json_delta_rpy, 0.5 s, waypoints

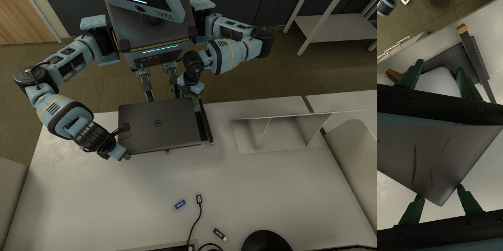R 588 -279 103, -9 10 -99, 80 60 -1, 63. L 428 63 102, 8 -9 -99, 79 61 0, 63. Base. Camera 897 -115 774, -44 17 -88, 33 94 2

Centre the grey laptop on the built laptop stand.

{"right": {"position": {"x": -5.4, "y": 14.3, "z": 6.1}, "rotation": {"roll": 2.6, "pitch": 1.1, "yaw": 1.2}, "grip": 0.54}, "left": {"position": {"x": 4.7, "y": -10.0, "z": 7.0}, "rotation": {"roll": -2.3, "pitch": -1.7, "yaw": 0.4}, "grip": 0.54}, "base": {"forward": 5.0, "left": 69.6, "turn_left": 0.2}}
